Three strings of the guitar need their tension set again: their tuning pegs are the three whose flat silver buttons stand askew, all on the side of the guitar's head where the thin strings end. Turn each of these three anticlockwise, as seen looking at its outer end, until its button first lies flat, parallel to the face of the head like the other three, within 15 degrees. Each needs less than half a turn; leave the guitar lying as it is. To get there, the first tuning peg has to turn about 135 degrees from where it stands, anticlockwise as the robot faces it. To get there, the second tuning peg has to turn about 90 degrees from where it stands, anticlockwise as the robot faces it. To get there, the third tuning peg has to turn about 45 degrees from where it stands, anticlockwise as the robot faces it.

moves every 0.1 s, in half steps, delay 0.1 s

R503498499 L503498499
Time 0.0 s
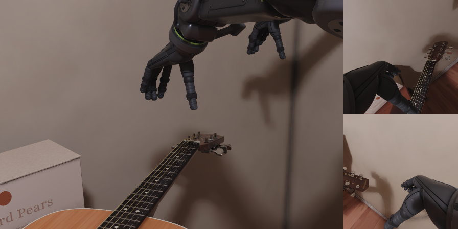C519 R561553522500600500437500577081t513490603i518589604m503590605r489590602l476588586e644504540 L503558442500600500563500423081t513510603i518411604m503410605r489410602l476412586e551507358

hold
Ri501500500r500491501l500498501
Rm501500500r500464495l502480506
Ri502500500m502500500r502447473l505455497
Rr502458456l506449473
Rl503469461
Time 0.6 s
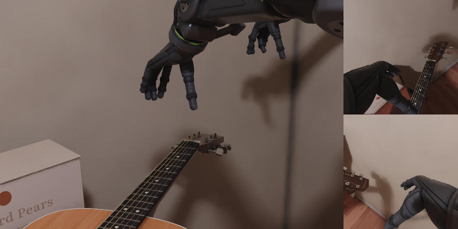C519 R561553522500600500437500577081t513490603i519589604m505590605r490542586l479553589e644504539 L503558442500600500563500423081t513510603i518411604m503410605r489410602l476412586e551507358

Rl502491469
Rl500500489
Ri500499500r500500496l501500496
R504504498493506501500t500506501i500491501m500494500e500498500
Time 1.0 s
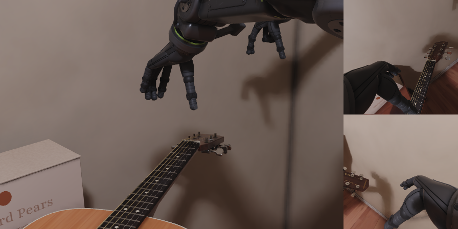C519 R561553522500600500437500577081t513489603i520589604m505590605r491533559l482532553e644504539 L503558442500600500563500423081t513510603i518411604m503410605r489410602l476412586e551507358

R503508495480514502500t500511501i500486501m500488500e502494497
R500520488460526502500t500512501i500486500m500488500l500500499e502486492
R497530482438538499500t500512500i500488500m500488500e502480488
R496542475421550494500t500512500i500488500m500488500e496490491
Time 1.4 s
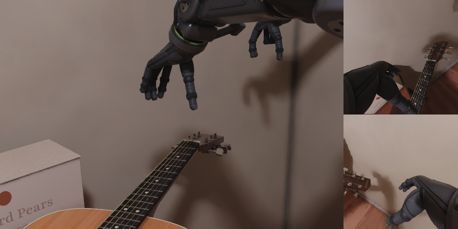C519 R561555521499599487443510582062t513501605i520573605m505578605r491533556l482533550e644503539 L503558442500600500563500422081t513510603i518411604m503410605r489410602l476412586e551507358

R495548469409558490500t500513500i500488500m500488500e489520507
R492556461404560482500t500512500i500488500m500488500e480554523
R493562457402560474500t500511500i500495500m500488500
R492566454403560468500t500508500i500496500m500495500
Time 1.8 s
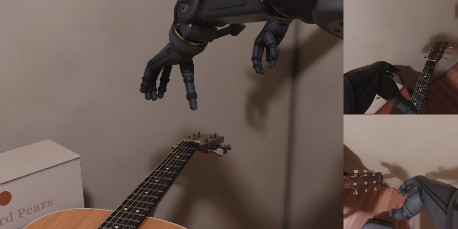C519 R559563514494582443471553579032t513516605i520559605m505562605r491533556l482533550e642508541 L503558442500600500563500422081t513510603i518411604m503410605r489410602l476412586e551507358

R493568452406560463500t500503500m500496500
R493568452407560461500
R492568454407558461500t500506498i500496499m500495498r500500498l500500499
R491566456406558463500t500502500i500499500m500499500r500500499l501500500e492616526
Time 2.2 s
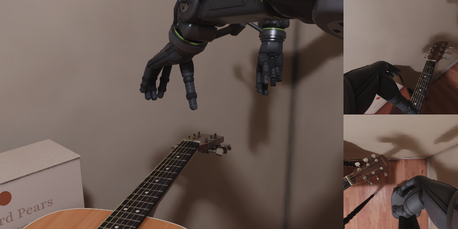C519 R557574504480540411512592538021t513522604i520556605m505556605r491533556l482533550e638525546 L503558442500600500563500422081t513510603i518411604m503410605r489410602l476412586e552507358

R490564457407556465500t500504499i500498499m500498499l501500500e503622523
R489560459406554467500t500498501i500502501m500501501e517634519
R489558459407552470500
R488554461406550472500
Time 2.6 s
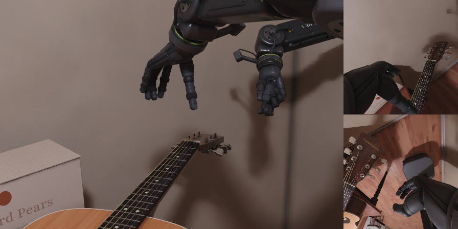C519 R553582497456499410533593482020t513523604i520556606m505556605r491533555l483533550e639545549 L503558443500600500563500422081t513510603i518411604m503410605r489410602l476412586e552508358

R486552464405548473500m500501500
R485550466404546475500
R486548469403544477500
R486544469401542476500
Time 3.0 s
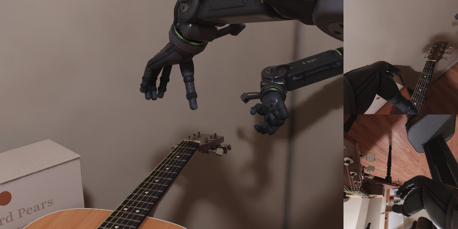C519 R550589493432466435534564431022t513522605i520556606m505556605r491533555l483533550e644568547 L503558443500600500563500422081t513510603i518411604m503410605r489410602l476412586e552508358

R484540468401540476500
R484538468399538475500e530636423
R483536470398536474500
R482532471395534470500
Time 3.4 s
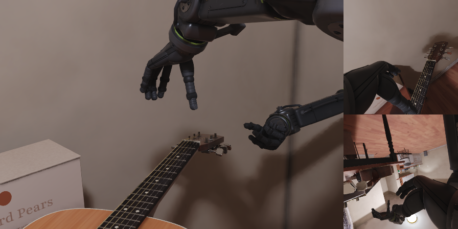C519 R546594489418452469524519405022t513522605i520556606m505557605r491533555l483533550e648590536 L503558443500600500563500422081t513510603i518411604m503410605r489410602l476412586e552507358

R481530473393532469500
R480526475393530466500e526600386
R479524476391528465500e523588379
R480520479395524466500e522574381
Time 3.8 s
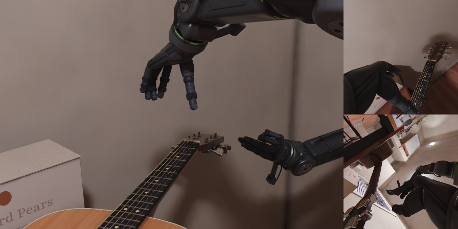C519 R542600486407466515503453412022t513522605i520556606m505557605r491533555l483533550e653607519 L503558442500600500563500422081t513510603i518411604m503410605r489410602l476412586e551507358

R480516482404520466500
R485510487422516472500
R490506490441512478500
R495502493461508487500
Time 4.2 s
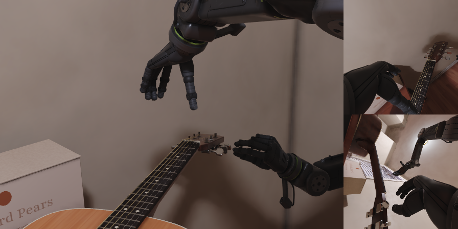C519 R539604485406492533486421440022t513522605i520556606m505557605r491533555l483533550e656615503 L503558442500600500563500422081t513510603i518411604m503410605r489410602l476412586e551507358

hold
R501498498
hold
hold
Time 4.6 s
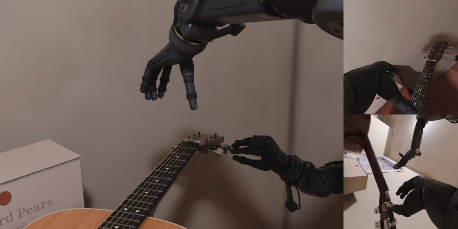C519 R538604484407500536481415451022t513522605i520556606m505557605r491533555l483533550e656616499 L503558442500600500563500422081t513510603i518411604m503410605r489410602l476412586e551507358

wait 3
R503496499
hold
hold
R504498500
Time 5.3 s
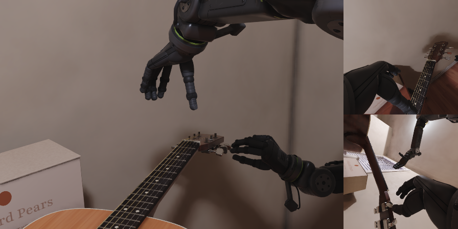C519 R538604484407500536481415451022t513522605i520556606m505557605r491533555l483533550e656616498 L503558442500600500563500422081t513510603i518411604m503410605r489410602l476412586e551507358

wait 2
R500500500
R492500502
R482500508
R472500512
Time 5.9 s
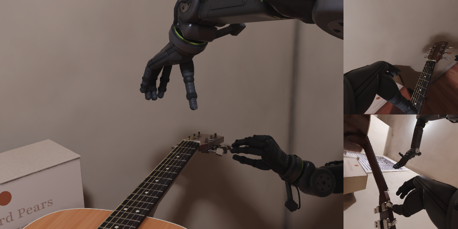C519 R538604484407500536481415451022t513522605i520556606m505557605r491533555l483533550e655616499 L503558442500600500563500422081t513510603i518411604m503410605r489410602l476412586e551507358

R467500513t500504500i500495500m500497500
R470500513t500506500i500493500m500495500
R473500510t500506500i500493499m500495500
R482498508t500506500i500494499m500495500
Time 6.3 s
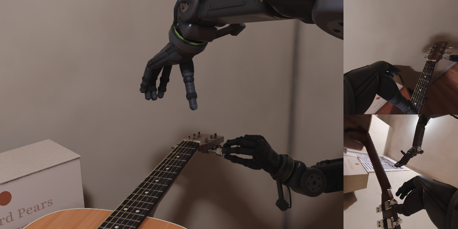C519 R532605487407500536481415450012t513527605i520550606m505552605r491533555l483533550e650615500 L503558442500600500563500422081t513510603i518411604m503410605r489410602l476412586e551507358

R488498505m500495500
Rt500507498i499496499m500497499
Rt501514495i499492498m500494497r500500498l500500498
Rt501511496i499493498m500496498
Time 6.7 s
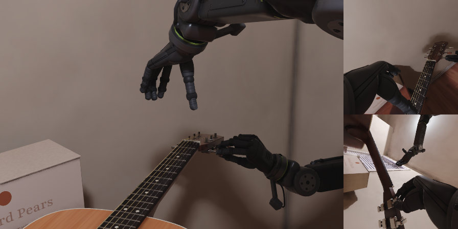C519 R530605487407500536481415451004t513531604i520547605m505548605r491533555l483533550e648614500 L503558442500600500563500422081t513510603i518411604m503410605r489410602l476412586e551507358

Rr500500497
Rt501509497l501500498
Rt501507497i499495498m500498499r500500498
R501498498509500496500t501506498r500500498l501500498
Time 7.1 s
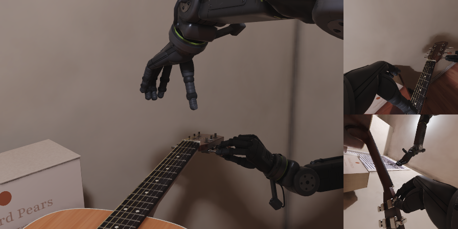C519 R530605487407500536481415451003t513531604i520547605m506548605r492533552l483533547e648614500 L503558442500600500563500422081t513510603i518411604m503410605r489410602l476412586e551507358

R501498498528500488500m500499499r500500498l500500498
R503498499556500479500r500501498
R502500501582500469500t501509497m499498499r500501498l500501499
R502500501602498462500l500501499
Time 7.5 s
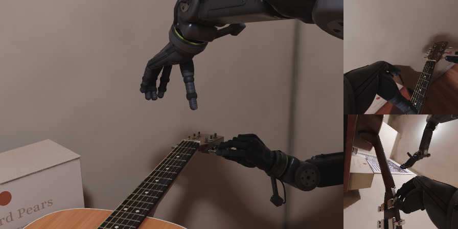C519 R530605487407500536472437428003t513531604i520546605m505547604r492534549l482533545e650613504 L503558443500600500563500422081t513510603i518411604m503410605r489410602l476412586e551507358

R502498501614498457500t501510497i498495498r500501498l500501499
R503498499620500456500i498494498l500501499
R502498501621500454500l500501499e482470547
R502498501621500454500r500501499
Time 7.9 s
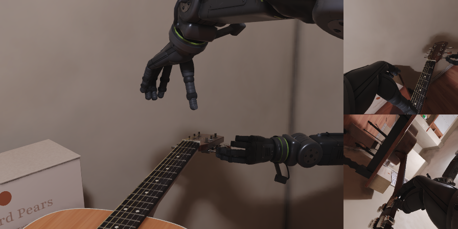C519 R530605487407500536465493407003t513531604i520546605m505547604r492535548l482535543e651610512 L503558443500600500563500422081t513510603i518411604m503410605r489410602l476412586e551507358

R502498501621500454500
R502498501621500454500
R502498501621500454500t501509497i499495498m500499500r499501499
R502498501621500454500e412432528
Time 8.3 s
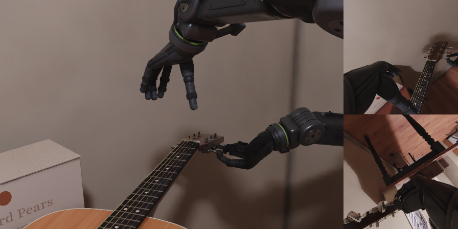C519 R530605487406500535472560425003t513531604i520546605m505547604r492536547l482535543e642602520 L503558443500600500563500423081t513510603i518411604m503410605r489410602l476412586e551507358

R502498501621500454500t501508497
R502498501609502458500
R502496501592502465500t501507498m500499500r500500501e417426501
R502496501565502475500t500504499i500497499r500500501e435434502
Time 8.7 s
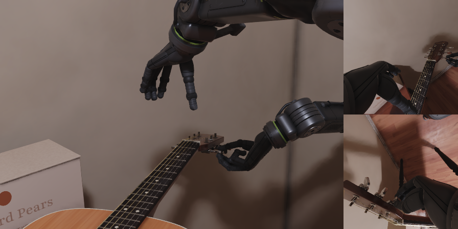C519 R530605487406499535490596475003t513531604i520547605m505547605r491536547l482535543e629591521 L503558442500600500563500423081t513510603i518411604m503410605r489410602l476412586e551507358

R504498500538502485500t500500501i500499500m500499500r500500499
R504498500t500499500i500501500m500501500r500500499
Rt500498500m500502500
R503498499t500497499i499501499m500503499
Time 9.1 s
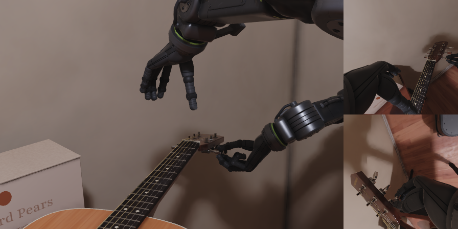C519 R530605487407500536496600492006t513530604i520549606m505549605r491536547l482535543e624586522 L503558442500600500563500422081t513510603i518411604m503410605r489410602l476412586e551507358

Rt500497500i499502500m500503500
Rt500494500i500508499m500506500r500500502l500500501
Ri500507500r500499503l500498504
Rt500496500i501504500r500498506l500499503
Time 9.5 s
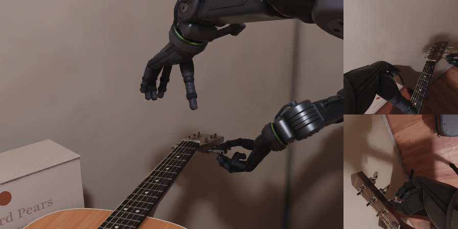C519 R530605487407500536497600492018t512525604i520555605m505554605r491535549l482534544e624586522 L503558442500600500563500422081t513510603i518411604m503410605r489410602l476412586e551507358

R504498500
R511498497r500500503l501499503
R520498493498500499500r500500502
R528500491492500502500r500500502
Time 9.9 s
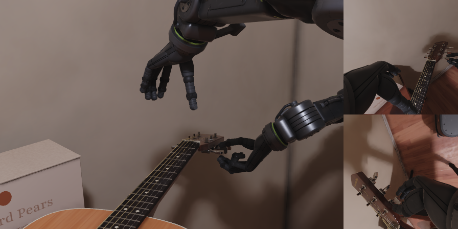C519 R531604487407500536497600492020t512523604i520556605m505556605r491534553l482533548e624586522 L503558442500600500563500422081t513510603i518411604m503410605r489410602l476412586e551507358

R535500490480500507500l500500501
R534500497461500517500r500500501l500500501
R530502503439500523500
R524504511412500533500
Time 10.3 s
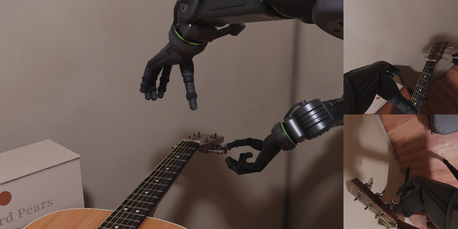C519 R536605486407500536491596474020t512523604i520556605m505556605r491534555l482532550e631590525 L503558442500600500563500422081t513510603i518411604m503410605r489410602l476412586e551507358

R519504520391500542500
R516504525378500548500
R516504528373500549500
R515504530372500551500
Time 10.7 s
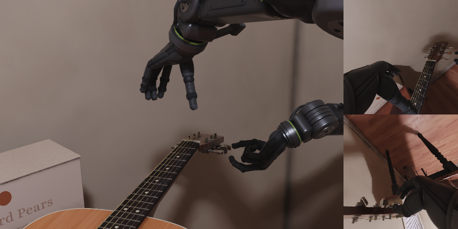C519 R538606489407501536472559424020t512523604i520556605m505556605r491534555l482532550e649600526 L503558443500600500563500422081t513510603i518411604m503410605r489410602l476412586e551507358

R515504530374500552500
R508504530389500545500
R501504526410500536500
R487504523439500525500
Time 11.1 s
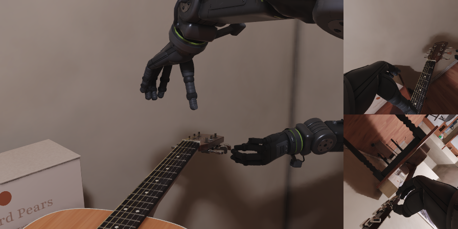C519 R539607494406501535465490407020t512523604i520556605m505556605r491534555l482532550e660608520 L503558442500600500563500422081t513510603i518411604m503410605r489410602l476412586e551507358

R478502518465500517500t500502500i500497500m501498500
R473500515t500504500i500495500m501496500
R473498510494500503500t500504500i500495500
R480498507t500504500i500494500m500496500
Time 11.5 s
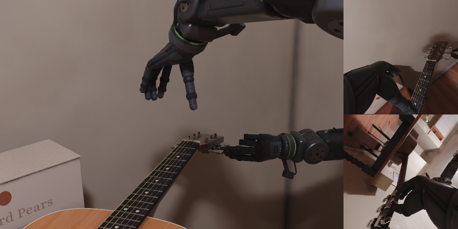C519 R535607496406500535466478409013t513526604i520552605m506552605r491534555l482532550e657608519 L503558443500600500563500422081t513510603i518411604m503410605r489410602l476412586e551507358

R486498504t500504500m500496500
R494498503t500504500m500496500
Rt500502499i499498499m500499500
Rt501509497i498494498m499496498r500500499l500501499
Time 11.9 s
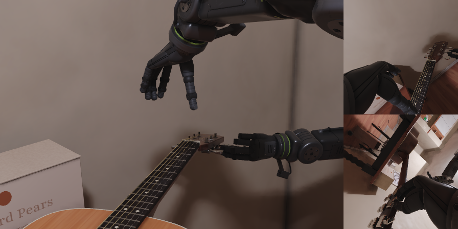C519 R533607497406500535466478409005t513530604i520548605m506548605r491534555l482532550e655607519 L503558442500600500563500422081t513510603i518411604m503410605r489410602l476412586e551507358

Rt502516494i498490497m499493497r500500497l501500498
Rt502518493i498489496m499492496l501500498
Rt502518493l501501498
R503498499511502497500t501516494r500500498l501500498
R503498499527500490500t501514495i498491497m500494498r500500498l500500498
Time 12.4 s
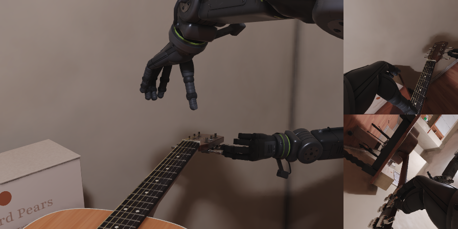C519 R533607497406500535466479409002t513532604i520546605m505547604r492534552l483533547e655607519 L503558442500600500563500423081t513510603i518411604m503410605r489410602l476412586e551507358

R503498499552500481500t501513495i499492497m500495498r500500498l500500498
R503498499579500471500t501511496m500496499r500500498l500500498
R503498499599500464500t500509497i499494498m500497499r500500498e464446555
R502498501611500459500t500508497i499495498m500498499r500501498l500501499
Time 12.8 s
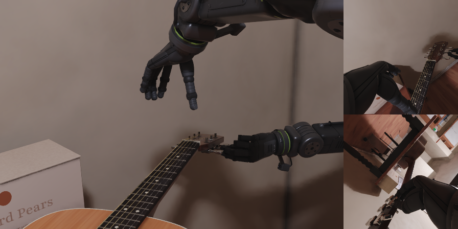C519 R533607496406500535465509407003t513531604i521546605m505546605r492534550l482533545e653602525 L503558443500600500563500422081t513510603i518411604m503410605r489410602l476412586e551507358

R502498501614500457500t500507498i499496499m500499499l500501499
R502498501615500455500t500506498m500500499e422420540
R502498501615500455500i499497499r500501499l500501500
R502498501615500455500t500506498
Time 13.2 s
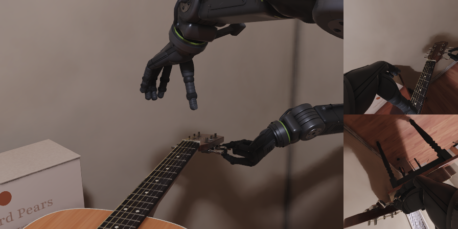C519 R533607496406500535477575438004t513530604i520546606m505547604r492535548l482534543e642591532 L503558442500600500563500423081t513510603i518411604m503410605r489410602l476412586e551507358

R502498501606500459500i499496498m500499500r500501500
R502496501589502465500t500508497i499495498m500498499
R503496499562502476500t500504499i499497499m500499500
R504496498536502486500t500499500i500500501m500500499
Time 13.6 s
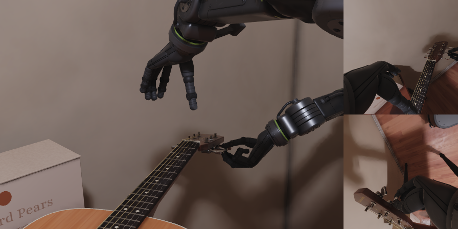C519 R534607497406500535493598481003t513531604i520546605m505547604r492536548l482535544e629581532 L503558442500600500563500423081t513510603i518411604m503410605r489410602l476412586e551507358

R505498499t500498500i500501500m500501500
Rt500498500i500501499m500502499
Rt500497500i500501499m500502500
Rt500497500i500502499m500503500
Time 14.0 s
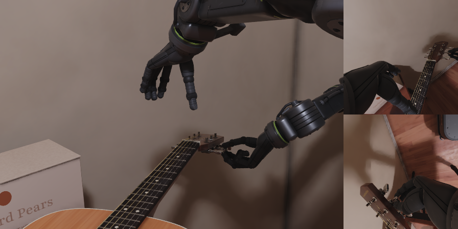C519 R534607497407500536497600492007t513529604i521549606m505549604r492536548l482535544e628579531 L503558443500600500563500422081t513510603i518411604m503410605r489410602l476412586e551507358

Rt500494500i499509500m500506501r500500501l500500501
Ri499507500l500498504
Rm500504501r500498504
R503498499i500501500r500499503l500500503
